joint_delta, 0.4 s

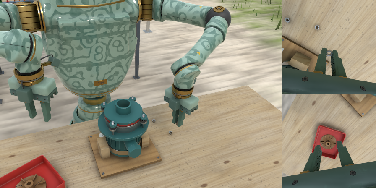R joints 117 53 -103 110 -113 108 -121, 458 -254 240, -1 0 -100, 61 79 -1, 36. L joints 103 38 -109 99 116 -86 16, 501 187 114, 2 0 -100, 93 36 2, 12. Torso joints 311. Base. Camera 1072 -221 720, -74 34 -58, 39 92 4

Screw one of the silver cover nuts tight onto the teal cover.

R501501500500500501499500 L678455454527673460874488 B500500500
